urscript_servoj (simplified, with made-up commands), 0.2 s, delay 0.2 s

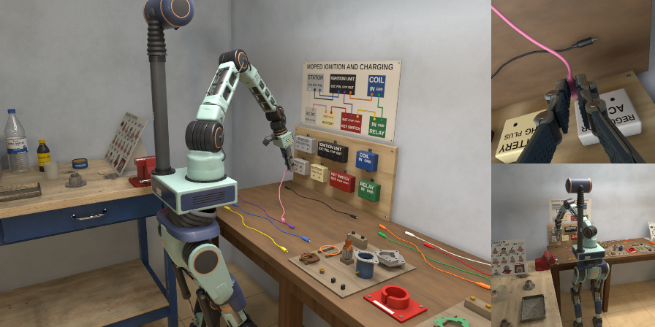R joints -40 41 -17 97 1 27 31, 591 232 123, 34 -3 -94, 6 100 -1, 11. Torso joints 405. Base. Camera -521 -1186 599, 50 83 -25, 86 -52 0
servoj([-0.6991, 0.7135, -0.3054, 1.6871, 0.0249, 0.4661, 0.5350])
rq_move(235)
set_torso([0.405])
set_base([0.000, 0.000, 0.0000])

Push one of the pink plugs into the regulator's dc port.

servoj([-0.6859, 0.7262, -0.2703, 1.6708, 0.0221, 0.4550, 0.4951])
rq_move(255)
